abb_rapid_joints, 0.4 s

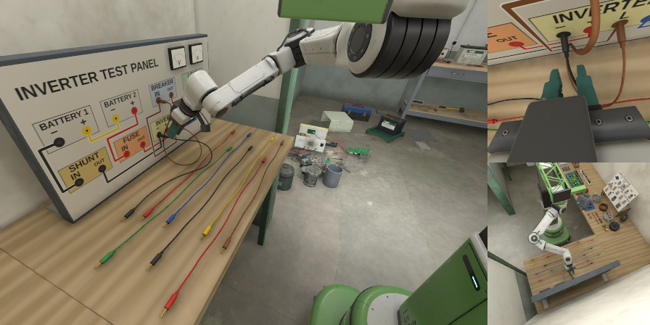R joints 63 83 -119 116 32 -53 78, 894 -84 139, 58 1 -81, 1 -100 -1, 24. Torso joints 534. Base. Camera 388 475 518, 31 -76 -57, -91 -41 5
MoveAbsJ [62.6,83.2,-119.2,115.6,31.9,-53.1,78.1], vmax, fine, tool0;
g_MoveTo 24.5;
Set_torso [534.4];
Set_base [0.0,0.0,0.0];

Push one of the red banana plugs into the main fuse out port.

MoveAbsJ [67.5,91.6,-114.2,128.7,38.8,-56.1,76.4], vmax, fine, tool0;
Set_torso [538.9];
